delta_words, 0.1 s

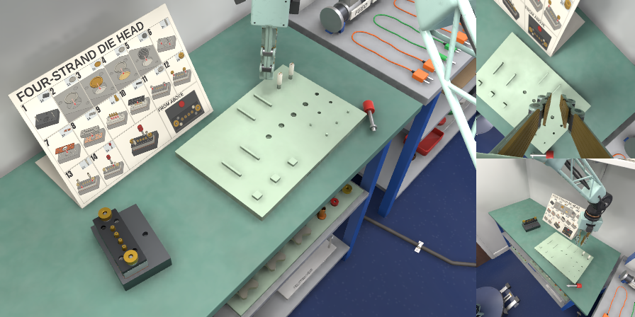R 75 902 983, 0 100 -2, 12 2 99, 25. Camera 1041, 0 79 61, 100 0 0

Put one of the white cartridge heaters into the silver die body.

R right 22 down 9 away 37 tipaway 1
